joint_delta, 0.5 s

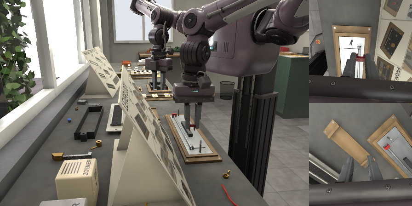R joints 124 47 -115 141 -73 14 154, 312 -159 957, 0 0 -100, -46 89 0, 27. L joints 124 44 -128 124 -66 12 49, 397 188 924, 0 0 -100, 90 -43 0, 17. Torso joints 702. Base. Camera 807 706 1191, -46 -84 -30, -88 48 -1

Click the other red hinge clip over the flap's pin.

R499499499500501498500500 L414498503487520423522492 B500500500
